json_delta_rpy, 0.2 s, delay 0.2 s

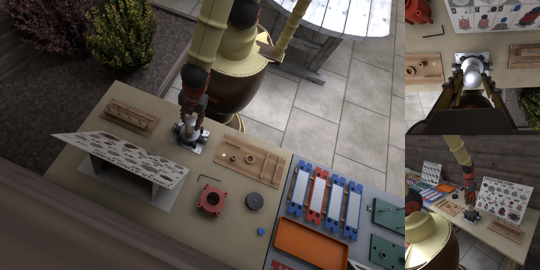R 426 -23 956, 1 0 -100, 0 -100 0, 47. Base. Camera 827 124 1756, -41 -9 -91, -39 92 8

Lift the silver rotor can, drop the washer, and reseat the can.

{"arm": {"position": {"x": 0.1, "y": -0.5, "z": -4.9}, "grip": 0.29}}
